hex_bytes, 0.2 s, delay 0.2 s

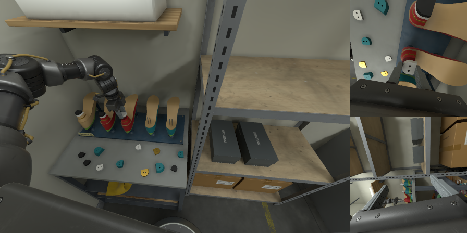R 215 772 -106, 14 -10 98, 14 99 8, 110. L -303 547 536, 5 100 3, 9 -3 100, 33. Base. Camera 746, 0 73 69, 100 0 0

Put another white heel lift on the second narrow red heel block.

8008008008008008000008087F7864800800800BBA800800800
